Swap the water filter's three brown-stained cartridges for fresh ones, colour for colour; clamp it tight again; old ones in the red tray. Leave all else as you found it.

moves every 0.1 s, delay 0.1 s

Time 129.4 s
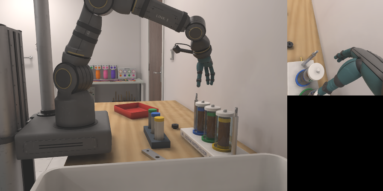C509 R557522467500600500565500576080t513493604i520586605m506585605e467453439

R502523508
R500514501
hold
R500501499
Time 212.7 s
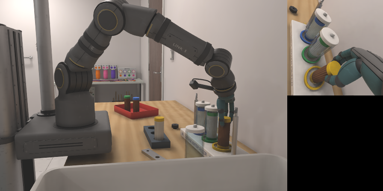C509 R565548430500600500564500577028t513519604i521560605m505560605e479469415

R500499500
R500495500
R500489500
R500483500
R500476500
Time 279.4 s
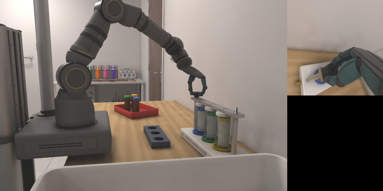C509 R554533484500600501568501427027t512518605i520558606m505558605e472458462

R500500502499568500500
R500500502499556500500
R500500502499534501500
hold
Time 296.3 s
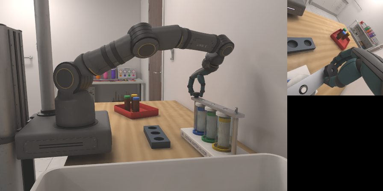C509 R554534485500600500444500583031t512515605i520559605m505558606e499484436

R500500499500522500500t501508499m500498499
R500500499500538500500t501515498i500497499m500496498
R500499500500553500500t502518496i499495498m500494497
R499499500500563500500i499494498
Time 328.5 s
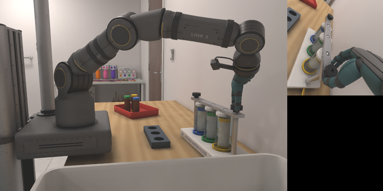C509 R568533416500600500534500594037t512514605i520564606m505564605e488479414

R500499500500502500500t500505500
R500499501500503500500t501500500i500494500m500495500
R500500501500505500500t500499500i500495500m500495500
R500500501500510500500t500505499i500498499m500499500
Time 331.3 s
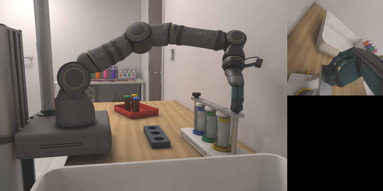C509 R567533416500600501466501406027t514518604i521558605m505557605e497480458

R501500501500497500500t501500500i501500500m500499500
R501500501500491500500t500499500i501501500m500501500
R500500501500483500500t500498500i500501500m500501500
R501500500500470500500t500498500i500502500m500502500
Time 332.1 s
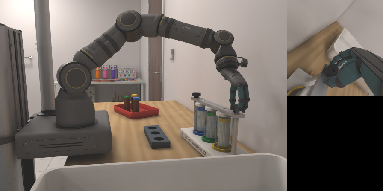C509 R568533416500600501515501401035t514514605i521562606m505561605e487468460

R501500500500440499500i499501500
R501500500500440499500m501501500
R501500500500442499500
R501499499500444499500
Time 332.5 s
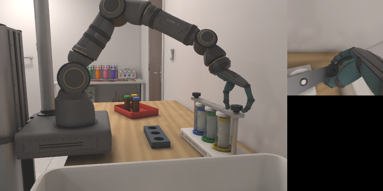C509 R568533416499600501577502436037t513514605i520564606m505564605e476458450

R501498498500444499500
R502497499501443499500
R502497499502441499500
R503498500502440499500
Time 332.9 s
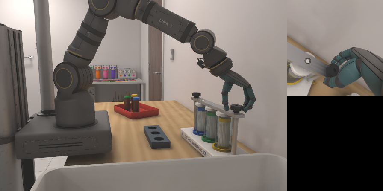C509 R567533416498600499600502499037t513514605i520564606m506564605e472457433

R502498500502439499500
R501499501502439499500
R500499500502439500500
R500500500502446500500
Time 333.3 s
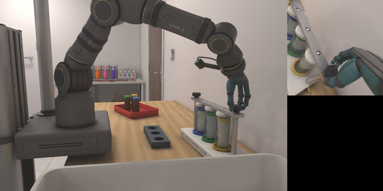C509 R568533417500600499575501566038t513514605i520564606m506564605e478466419

R499501499502464500500t500501500
hold
Rt499502500
R500500500t500501500
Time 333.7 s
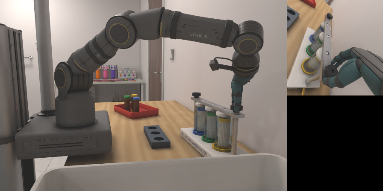C509 R568533417501600501534499594038t513514605i520564606m506564605e487479414

hold
hold
R500500500500501500500i500495500m500496500
R500500500499502500500i500494500m500495500
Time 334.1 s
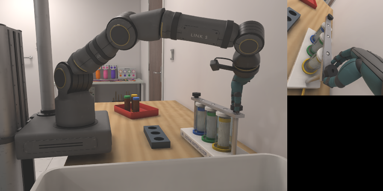C509 R568533417500600501534499594037t513514605i520564606m506564605e488479414

R500500500499504500500i500493500m500495500
R500500500500506500500i500494500m500494500
R500499500500512500500t500504499i500498499m500499499
R500499500500521501500t500509499i499497499m500498499
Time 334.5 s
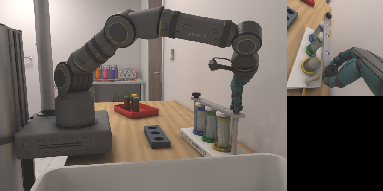C509 R568533417500600500539499592030t513514605i520557606m506557606e487478414

R500500500500535501500t501514497i499495498m500496498
R500499501500548500500t502514497i499493498m499495498
R500499500500557500500t502515497i499492498m499494498
R500499500500560500500t503516497i499492498m500493498
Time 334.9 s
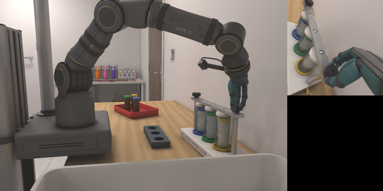C509 R568533416500600500574500567028t512517604i520556605m505557605e480468417

R500500500500561500500
R499500500500560500500
R499500501500559500500
R499500501500557500500
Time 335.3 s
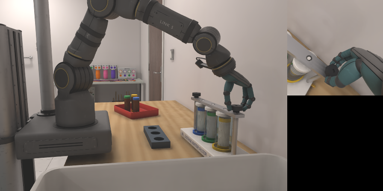C509 R568533416499600501600501500027t511518604i520557605m506558605e472457430

R500500501500557500500
R500500501499558500500
R500500501498560501500
R500499501498561501500
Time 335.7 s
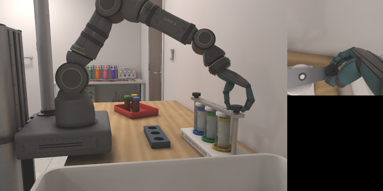C509 R568533416500600502577502436027t512518604i521557605m506558605e475457447

R500499501498561501500t504514497i498490498
R500499501498561501500
R500499502499561501500
R500500502499560501500
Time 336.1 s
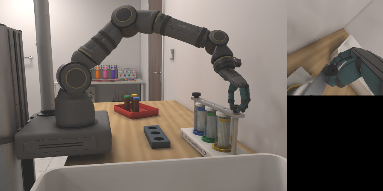C509 R568533416500600501514501401027t513518604i520557606m506557605e485466459

R500500502499544501500
R500500502499524501500
hold
hold
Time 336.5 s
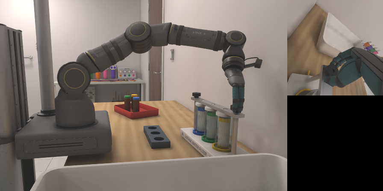C509 R567533416500600500467500406027t513518604i520557606m506557605e497480458

hold
R500500502501498500500t502509499i499494499m499496499
R501500502501495500500t500502500i500499500m500499500
R501500502500487500500t500499500i500501500m500501500
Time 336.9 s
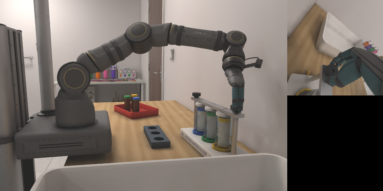C509 R567533416501600500467501406028t513517605i520558606m505558605e497480458

R501500501500477501500t500498500i500501500m501501500
R501500501500463501500t500498500i500501500m500502500
R501500500500450500500t500497500i500502500m500502500
R500499500500443500500i500506499m500504499
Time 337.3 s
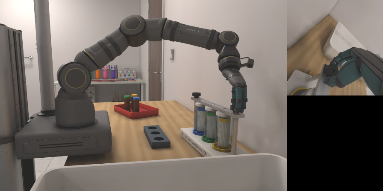C509 R568533416500600501497501400032t513515605i520560606m506561606e492474460

R500500500500440499500t500499500
R500500501500439499500i500503500m500503500
R501501501500439499500
R501499500500441499500t500501500i500499500
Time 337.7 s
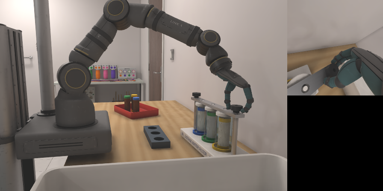C509 R568534416499600501565501424038t513514605i520565606m506564605e479461456

R501499499500444499500
R501498499500445499500
R501498499500444499500
R502497499501442499500
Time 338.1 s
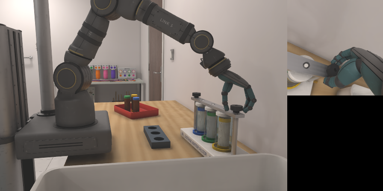C509 R567534417499600499598501482037t513515605i520564605m506565605e473456440

R502497500502440499500
R502498500503439499500
R502498500503439499500
R501499500502439499500
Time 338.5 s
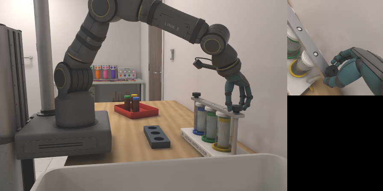C509 R568533417500600499586501551037t513514605i520564605m506565605e474461423

R500500500501440500500
R500501499501454500500
R499501499501474501500
R499501499t498502499
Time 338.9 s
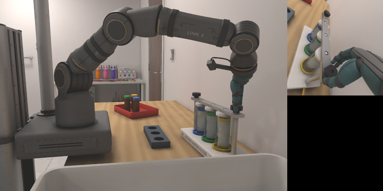C509 R568533417501600500538500593039t514513605i520564605m506565605e486476414

hold
hold
R500500500500501500500i500498500m500499500
R501499500500502500500t500500501i500494500m500495500
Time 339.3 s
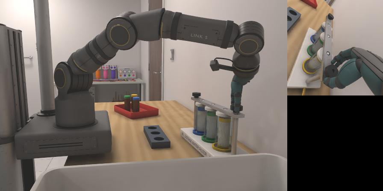C509 R568533417500600500534500594038t512514604i520564605m506565605e488479414

R500499500500504500500
R500500500500506500500i500494500m500495500
R500500500500512500500i500495500m500495500
R500500500500521500500m500495500
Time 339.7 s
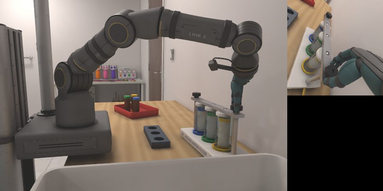C509 R568533417500600500539500592032t512514605i520557606m506559605e487478414

R500500500500536500500t501508498i499498499m500499499
R500500499500548501500t502514497i499496498m500498498
R500500499500557500500t502518496i499494498m499495498
R500499500500560500500t502516497
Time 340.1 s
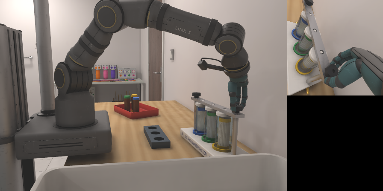C509 R568533416499600500575500567028t512516604i520556605m506557605e479468417

R500500500500561500500i499492498m500493498
R500500500500560500500t503515497
R500500500500558500500t504514497
R499500500500556500500
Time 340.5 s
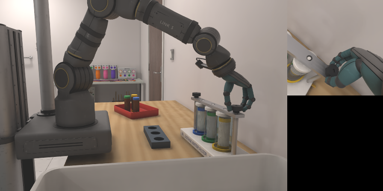C509 R568534416499600501600501500027t511518604i521556605m506558605e472457430

R499500501500557500500
R500500501499558501500
R500499501498560501500
R500499500498561501500
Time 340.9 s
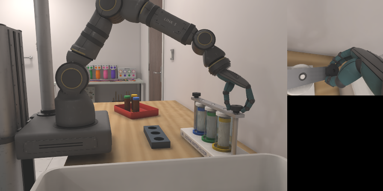C509 R568534416500600503577502436027t511518604i521557605m506558605e475457447

R500499501498561501500
R500499501498561501500
R500499501498561501500
R500499501499559501500
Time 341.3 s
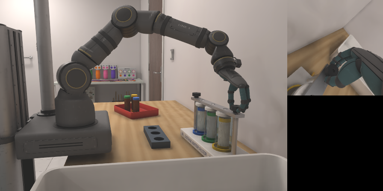C509 R568533416501600501514501401027t512517604i521557605m506557605e485466460

R499500502499544501500
R499500502500524501500
hold
hold
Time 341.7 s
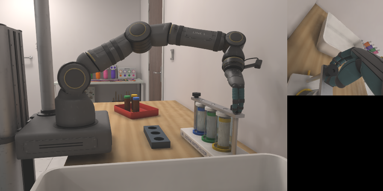C509 R567534416501600500467500406027t512517604i521557605m506557605e496480458

hold
R500499501500498501500t502509499i499494499m499496499
R500499501500495501500t500501500i500499500m500499500
R500499501500487501500t500499500i500501500m500501500
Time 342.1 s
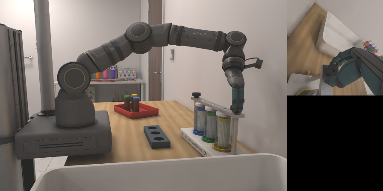C509 R567533416500600500467500406028t512517604i521557605m505558605e497480458

R500499501500477500500t500499500i500501500m500502500
R501499500500462500500t500498500i500502500m500502500
R501500500500450500500t500497500i500502500m500502500
R501500500500443500500i500503500m501503500
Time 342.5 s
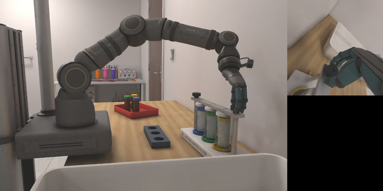C509 R568533416500600501498501400032t512515604i521560606m505560605e492474460

R500500500500440499500t500499500i500502500
R501500500501440499500i499503500m500502500
R501500500501440499500t500501500
R501500500500442499500m499501500
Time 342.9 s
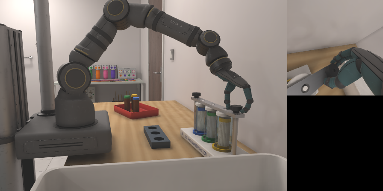C509 R568534416499600501565501424037t512513604i521563606m506563605e479461456

R501499500500443499500
R501498499500444499500
R501498499500444499500
R502497499501442499500
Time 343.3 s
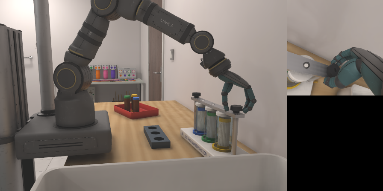C509 R568534416499600500598501482037t513514604i520564606m505564605e473456440

R502498500502441499500
R502498500503439499500
R501498500503439499500
R500499500502439499500
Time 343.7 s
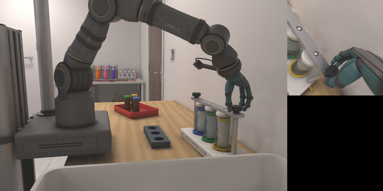C509 R568534417499600499586501551037t513514604i520564606m505564605e475461423

R500499500501440499500
R500501499501454500500
R499501499501474501500
Rt499502500
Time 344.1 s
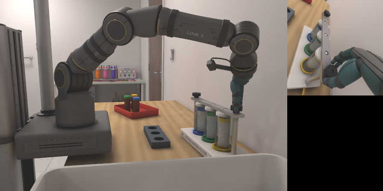C509 R568533417501600500538500593038t513513605i520564606m505564605e485476414

R499500500t500502500
Rt500501500
Ri500498500m500499500
Ri500494500m500495500
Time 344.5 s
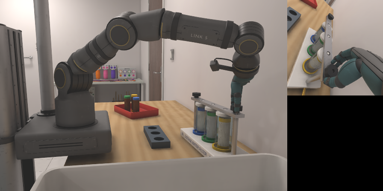C509 R568533417500600500534500594037t512514605i520564606m505564605e488479414

R500500500500502500500i500494500
R500500500500503500500i500493500m500495500
R500500500500505500500m500495500
R500500500500510500500t501504499i499498499m500499499
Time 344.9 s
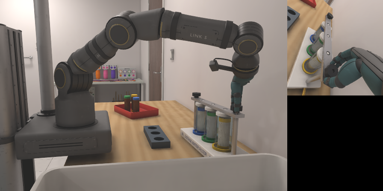C509 R568533417500600500536500593031t512514605i520557606m505558605e487479414

R500500499500518500500t501510499i499497499m500498499
R500499499500531500500t501512498i499496498m500497498
R501499500500545500500i499495499
R501500500500555500500t502512498i499493498m500495498
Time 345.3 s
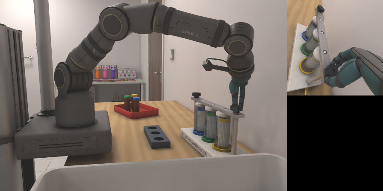C509 R568534416500600500559500581028t512516604i520557605m505557605e483473415

R500500500500559500500m500495499
R500500500500560500500t502513498
R499500500500560501500t503515497i499492498m500494498
R499500500500559500500t503515497m500493498
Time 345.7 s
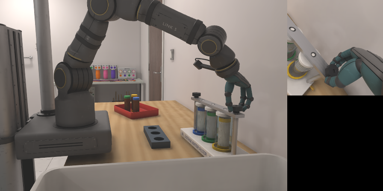C509 R568534416499600501597500523027t511517604i520557605m505557605e474460425

R499501500500557500500i499491498
R500501501499557500500
R500500501499558501500
R500500501498560501500
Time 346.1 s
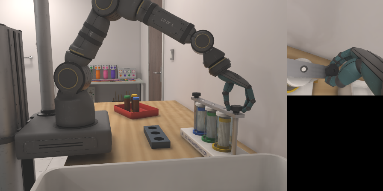C509 R568534416500600502589501455027t511518604i521557605m505558605e473456442

R500500500498561501500
R500499500498561501500
R500499501498561501500
R500500501498560501500
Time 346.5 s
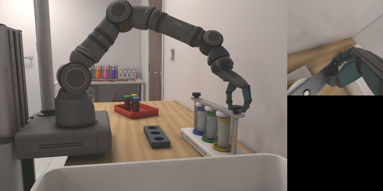C509 R568534416500600502537502407027t512518604i521557605m506558605e481462457

R500500501499560501500
R499500502499549501500
R499500502500530501500
Rt504514497
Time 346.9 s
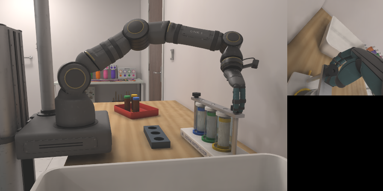C509 R568534416501600500472501404027t512518604i521557606m506558605e495478459

hold
hold
hold
R501500501500498501500t501507499i499495499m500496499
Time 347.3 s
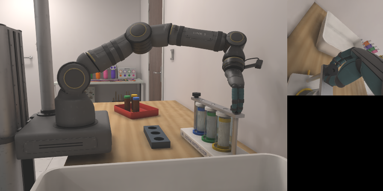C509 R567534416500600501466501406027t513518604i521557606m506557605e497481458

R501500501500495501500t499500500i500499500m500500501
R501500501500486500500t500499500i500501500m500501500
R501500501500477500500t500499500i500502500m500502500
R501500501500462500500t500498500i500502500
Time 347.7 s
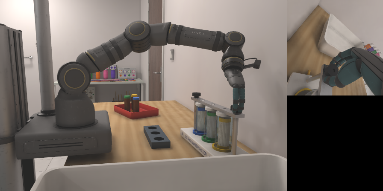C509 R567534416500600501475501403030t513516605i521559606m505559606e496479459

R501500500500450500500t500497500i500502500m500502500
R500500500500442500500t500497500i500503500m500504500
R500500500500440499500t500499500m500503499
R500500500500440499500i500503500
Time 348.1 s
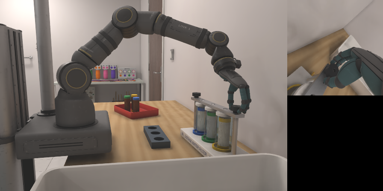C509 R568534416499600501533501406036t513514605i521562606m506563606e486467460

R501500500501440499500i499502500m500501500
R501499500500442500500t500501500i499501499
R501499499500443499500
R501498499500444499500
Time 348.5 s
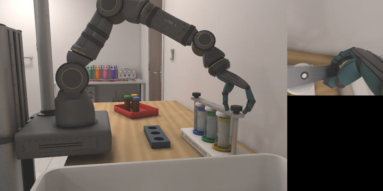C509 R568534416499600501587502451038t513514605i520564605m506564605e475457448

R501498499501444499500
R502497500501442499500
R502498500502440499500
R502497500502439498500
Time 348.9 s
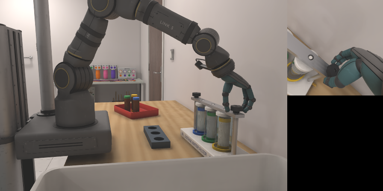C509 R568534417498600499599502517037t513514605i520564605m506564605e473457431

R501498500503439499500
R501499500502439499500
R500500499502440500500
R500501499501455500500t499501500
